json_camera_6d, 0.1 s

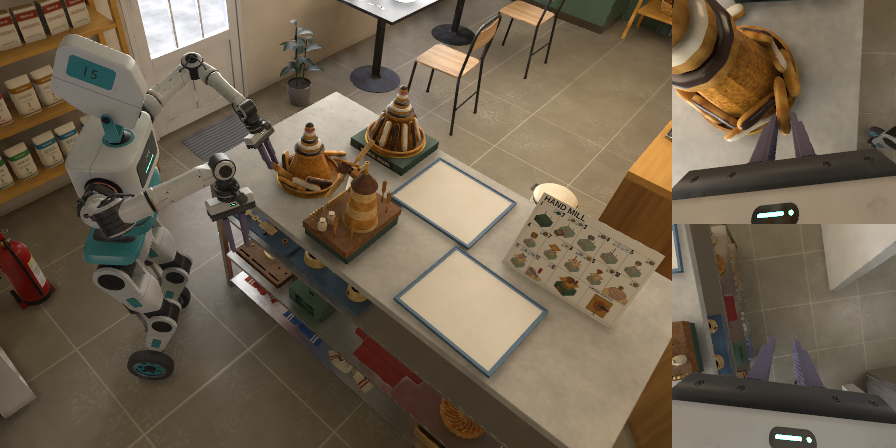R -283 61 1505, 8 83 56, -87 33 -37, 32. L -261 -248 2116, 31 74 59, -51 66 -56, 23. Base. Camera 1469, 5 -68 -73
{"right": {"position": [-0.283, 0.061, 1.505], "rotation": [0.494, 0.454, -0.742, -0.866, 0.334, -0.372], "gripper": 0.032}, "left": {"position": [-0.261, -0.248, 2.116], "rotation": [0.805, 0.131, -0.579, -0.508, 0.657, -0.558], "gripper": 0.023}, "base": [0.000, 0.000, 0.000]}

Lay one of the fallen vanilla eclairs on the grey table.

{"right": {"position": [-0.283, 0.061, 1.506], "rotation": [0.493, 0.455, -0.741, -0.866, 0.335, -0.371], "gripper": 0.032}, "left": {"position": [-0.267, -0.260, 2.114], "rotation": [0.804, 0.131, -0.579, -0.509, 0.656, -0.558], "gripper": 0.019}, "base": [0.000, 0.000, 0.000]}
